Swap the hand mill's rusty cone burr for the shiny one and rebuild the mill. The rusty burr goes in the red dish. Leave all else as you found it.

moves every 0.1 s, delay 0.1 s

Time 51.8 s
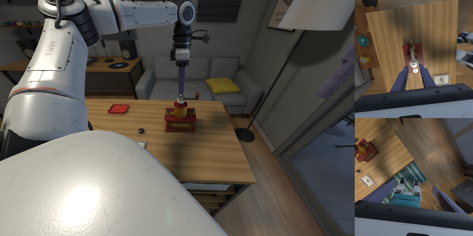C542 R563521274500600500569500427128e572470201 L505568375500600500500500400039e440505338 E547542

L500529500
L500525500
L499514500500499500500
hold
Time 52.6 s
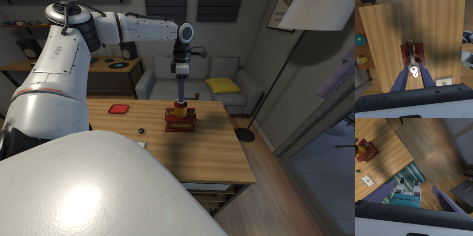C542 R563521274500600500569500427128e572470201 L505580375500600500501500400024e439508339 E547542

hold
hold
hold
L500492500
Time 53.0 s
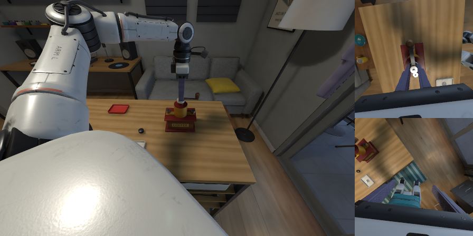C542 R563521274500600500569500427128e572470201 L505580375500600500501500400023e439508339 E547542

L500483500
L500477500
L500477498
L501484488
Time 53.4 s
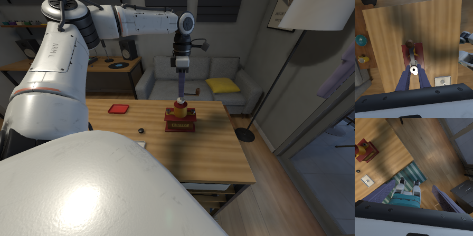C542 R563521274500600500569500427128e572470201 L504572375500600500501500400023e439505338 E547542

L503497477
L505515467
L506530460e489510502
L506537456
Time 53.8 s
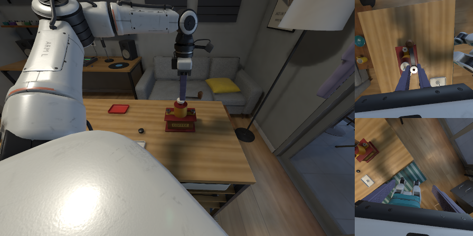C542 R563521274500600500569500428128e572470201 L507577362499600501501501400023e436506337 E547542

L506538455499501499500
L505538455
L506537456
L506537456
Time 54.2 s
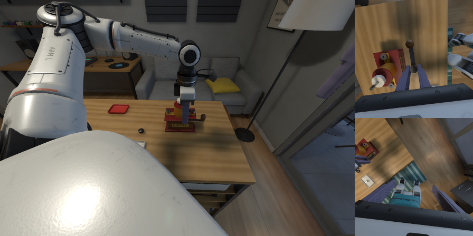C542 R563521274500600500569500427128e572470201 L509594342500600500500500400023e437508339 E547542

L506537457
L504538464
L503538474
L502537486
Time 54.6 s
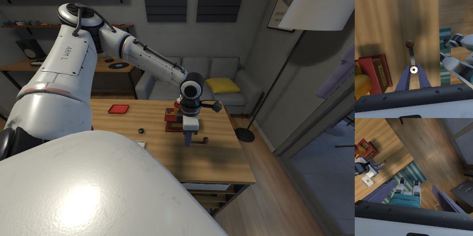C542 R563521274500600500569500427128e572470201 L511611326499600500500500400023e447509341 E547542

L501535496e519505504
L500528500e516504502
L500521501
L500514501
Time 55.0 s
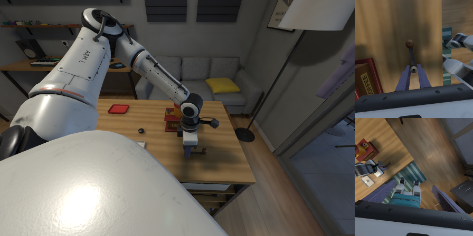C542 R563521274500600500569500427128e572470201 L512624325500600500500500400023e454512343 E547542

L500508500
hold
hold
hold
L500500500500500500515
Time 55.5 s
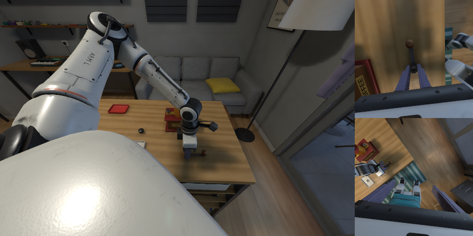C542 R563521274500600500569500427128e572470201 L512626325500600500500500400023e454512343 E547542

hold
hold
hold
L500498500
L500488500
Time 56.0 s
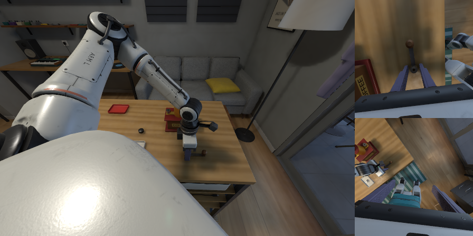C542 R563521274500600500569500427128e572470201 L512626325500600500500500400038e454512343 E547542

L500476501
L499467507
L498462514500501501504
L497458524
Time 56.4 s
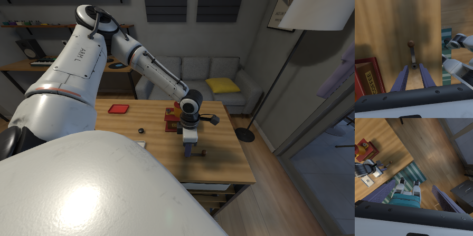C542 R563521274500600500569500427128e572470201 L511614327500600500500500400038e447507340 E547542

L496455532500500500507
L495455535
L495455536500500501510
L495455536
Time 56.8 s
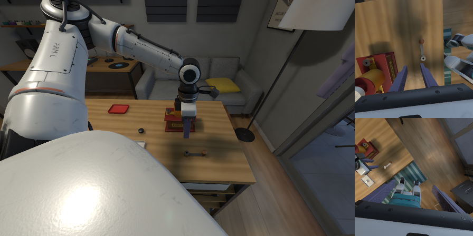C542 R563521274500600500569500427128e572470201 L509595341501600499499499400048e437505337 E547542

L496455536501500500503e494496496
L495456537e498496497
L495459539
L495469544
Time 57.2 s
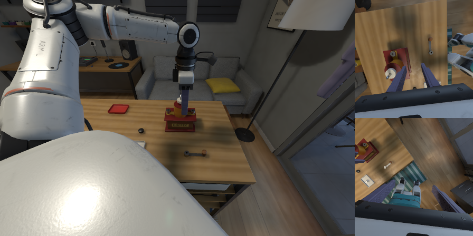C542 R563521274500600500569500427128e572470201 L507575357501600500499500400051e435502335 E547542

L494481546
L495498536
L497511522
L498511510501500501500
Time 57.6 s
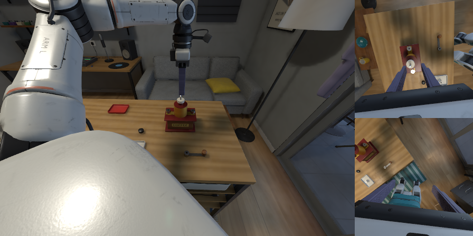C542 R563521274500600500569500427128e572469201 L505569374501600499499499400051e440503337 E547542

L499505503
hold
hold
hold
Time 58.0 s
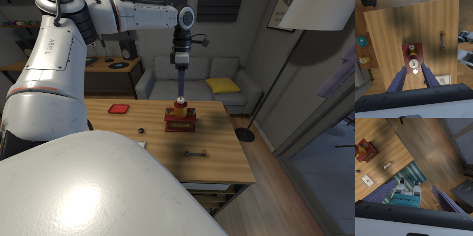C542 R563521274500600500569500427128e572469201 L504571375500600500499500400051e440503337 E547542

hold
hold
L501512500
L501525500
L500530500
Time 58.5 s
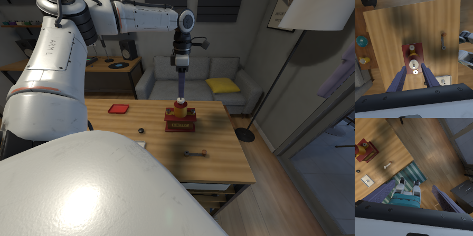C542 R563521274500600500569500427128e572470201 L505576375500600500499500400051e440505338 E547542

L499526500
L499515499
hold
hold
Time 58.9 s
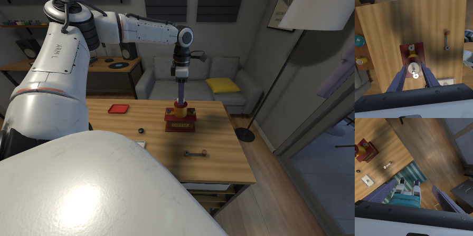C542 R563521274500600500569500427128e572470201 L504583375500600500499500400051e439507339 E547542

L500500500500500500460
L500500501500500500460
L500500500500500500460
L501500500500500500462
hold
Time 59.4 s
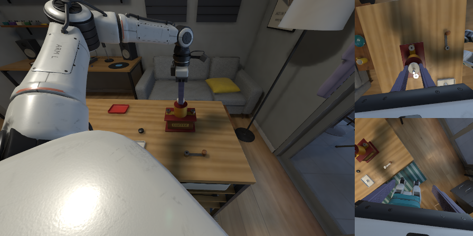C542 R563521274500600500569500427128e572469201 L504583375500600500499500400037e440507339 E547542

L500500500
hold
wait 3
L500489500
L500477500
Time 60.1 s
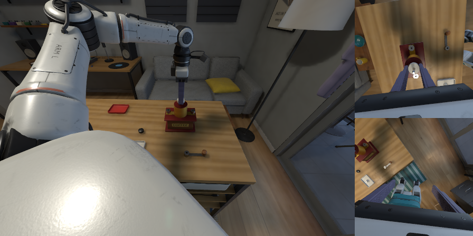C542 R563521274500600500569500427128e572469201 L504583375500600500499500400037e439506338 E547542

L500470500
L498471500
L489481502
L478497504
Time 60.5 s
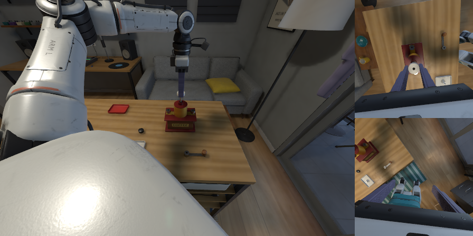C542 R563521274500600500569500427128e572470201 L504571375500600500499500400037e438503337 E547542

L466516506
L459530507
L456537507
L456538508
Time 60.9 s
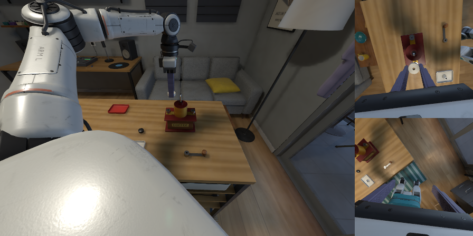C542 R563521274500600500569500427128e572470201 L488579378500600500499500400037e424513335 E547542

L456538508
L456538507
L455538507
L457538507
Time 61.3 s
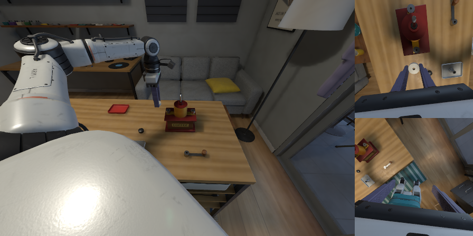C542 R563521274500600500569500427128e572470201 L469596381500600500499500400037e410530331 E547542

L465538506
L474538505
L486537503e494510495
L495535501
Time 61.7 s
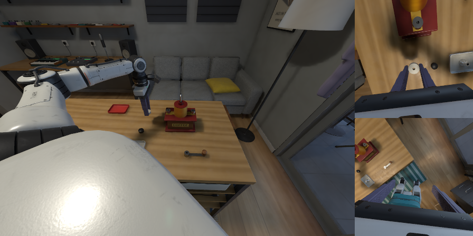C542 R563521274500600500569500427128e572469201 L455613383500600500499500400037e405542327 E547542

L500528500
L501522500
L500514500
L500508501
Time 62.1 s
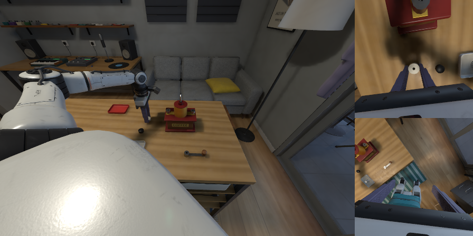C542 R563521274500600500569500427128e572469201 L454625383499600500499500400037e406539329 E547542

hold
hold
hold
L500500499500500500515
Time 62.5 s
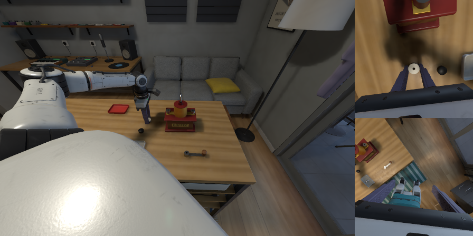C542 R563521274500600500569500427128e572469201 L454626383500600500499500400037e407539329 E547542

hold
hold
hold
hold
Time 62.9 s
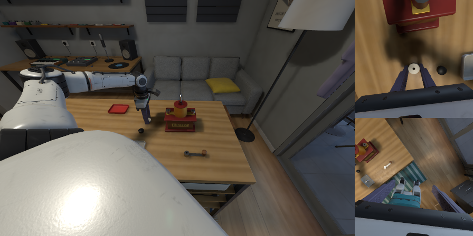C542 R563521274500600500569500427128e572469201 L454626383500600500499500400052e406539329 E547542

hold
L500499500
L500491500
L501482500
L507472499
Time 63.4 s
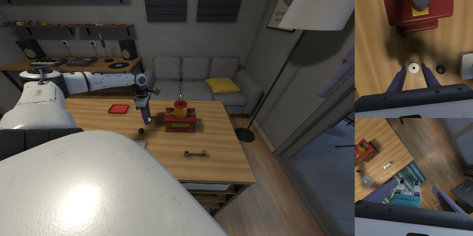C542 R563521274500600500569500427128e572469201 L455622383500600500499500400052e406541328 E547542

L515466497500500500497
L526462496
L535460494499500500500
L539460493
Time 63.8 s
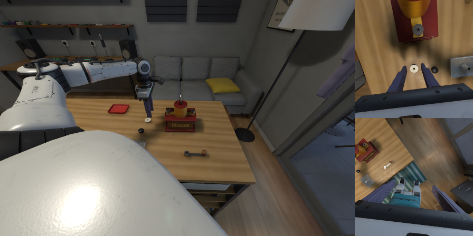C542 R563521274500600500569500427128e572470201 L465606382500600500499500400049e410531331 E547542

L540461493500500499497
L540461493e527467509
L540461493e529468507
L539461493499500500500e531471506
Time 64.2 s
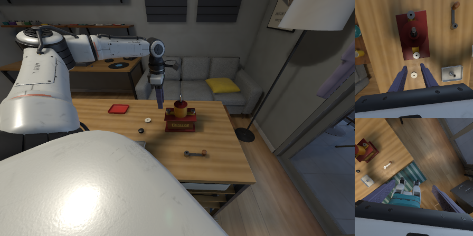C542 R563521274500600500569500427128e572470201 L483589379500600500499500400046e422515335 E547542

L539461494499500500497e533472504
L538462494
L536466494
L528480495
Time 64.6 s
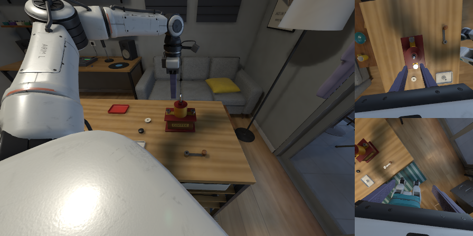C542 R563521274500600500569500427128e572470201 L500572376500600500499500400043e436503336 E547542

L518496497
L508502500
hold
L500500500
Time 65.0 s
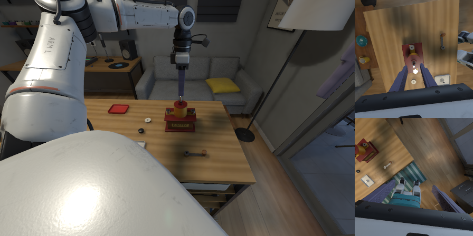C542 R563521274500600500569500427128e572469201 L504571375500600499499499400043e441502337 E547542

hold
hold
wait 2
L500509500
L500519500
